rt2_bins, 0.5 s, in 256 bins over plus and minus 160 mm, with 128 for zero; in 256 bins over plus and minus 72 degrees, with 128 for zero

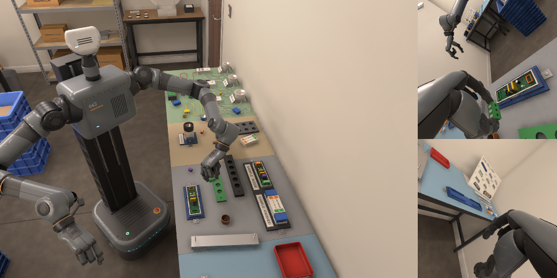R 585 -391 156, 32 -14 -94, 94 19 29, 29, tips 16 15 123, 26 77 125, 6 44 75, -13 40 67. L 617 156 135, 32 -15 -94, 26 96 -6, 15, tips 17 -24 124, 25 -66 124, 6 -44 64, -14 -43 57. Base. Camera 1154 -430 1050, -52 55 -65, 72 69 0

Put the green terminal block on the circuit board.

0 128 128 128 128 128 128 178 128 128 128 128 128 128 128 128 128 128 128 128 133 63 103 128 128 114 255 128 128 128 128 128 128 128 128 128 128 128 128 128 128 128
